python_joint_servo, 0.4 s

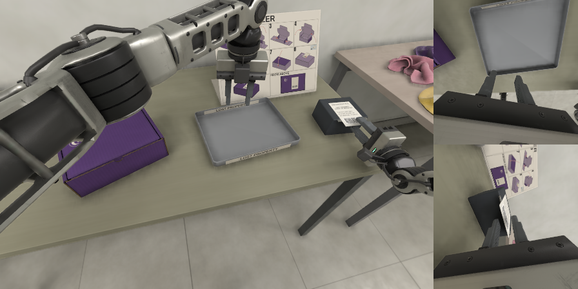R joints 65 61 -121 71 -80 -49 88, 568 -440 77, 99 12 -8, 8 1 100, 26. L joints 85 -14 -75 33 74 -94 42, 551 -56 186, 0 0 -100, -5 -100 0, 40. Torso joints 467. Base. Head 0 50. Camera 117 0 515, 65 0 -76, 0 -100 0
right.servo_j([1.142, 1.073, -2.115, 1.238, -1.399, -0.852, 1.540])
right.gripper.move(0.026)
left.servo_j([1.478, -0.237, -1.312, 0.568, 1.286, -1.644, 0.734])
left.gripper.move(0.040)
torso.move(0.467)
base.move(0.000, 0.000, 0.000)
head.move(0.001, 0.869)

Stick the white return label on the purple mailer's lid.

right.servo_j([1.142, 1.061, -2.111, 1.220, -1.399, -0.844, 1.548])
right.gripper.move(0.000)
left.servo_j([1.478, -0.237, -1.312, 0.567, 1.286, -1.644, 0.734])
